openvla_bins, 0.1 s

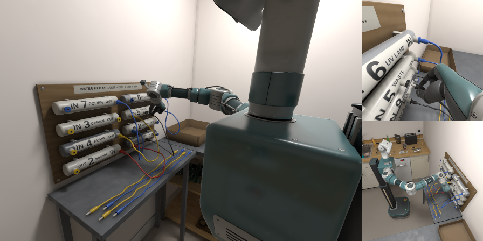R -178 -43 999, -48 72 50, 54 -21 82, 2, tips 17 35 124, 16 58 125, 6 46 62, -10 43 56, -22 42 51. Base. Camera 505, 5 -96 -27

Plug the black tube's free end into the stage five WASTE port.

128 128 128 128 128 128 0 128 128 128 128 128 128 128 128 128 128 128 128 128 128 128 128 128 128
